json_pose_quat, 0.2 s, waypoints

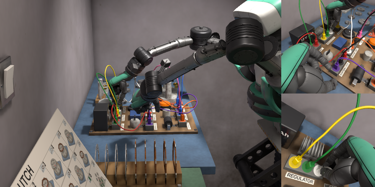R 630 -223 65, 2 1 -100, 99 -16 2, 0, tips 16 38 124, 17 52 125, 6 45 63, -10 43 56, -22 42 51. L 487 7 116, -39 -51 -77, -79 61 0, 11, tips 15 -28 124, 16 -66 125, 6 -44 74, -10 -41 66, -21 -39 59. Base. Camera 514 1380 591, 1 -96 -29, -100 -1 -2
{"right": {"position": [0.630, -0.223, 0.065], "rotation": [0.005, 0.760, 0.649, 0.012], "gripper": 0.000, "thumb": [0.016, 0.038, 0.124], "index": [0.017, 0.052, 0.125], "middle": [0.006, 0.045, 0.063], "ring": [-0.010, 0.043, 0.056], "little": [-0.022, 0.042, 0.051]}, "left": {"position": [0.487, 0.007, 0.116], "rotation": [0.307, 0.417, -0.842, 0.150], "gripper": 0.011, "thumb": [0.015, -0.028, 0.124], "index": [0.016, -0.066, 0.125], "middle": [0.006, -0.044, 0.074], "ring": [-0.010, -0.041, 0.066], "little": [-0.021, -0.039, 0.059]}, "base": [0.000, 0.000, 0.000]}

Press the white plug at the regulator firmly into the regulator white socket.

{"right": {"position": [0.629, -0.223, 0.060], "thumb": [0.016, 0.046, 0.121], "index": [0.018, 0.046, 0.122], "middle": [0.006, 0.044, 0.067], "ring": [-0.010, 0.041, 0.059], "little": [-0.022, 0.042, 0.053]}, "left": {"position": [0.489, 0.007, 0.115], "rotation": [0.308, 0.417, -0.842, 0.149], "thumb": [0.016, -0.029, 0.124], "index": [0.015, -0.065, 0.125]}}
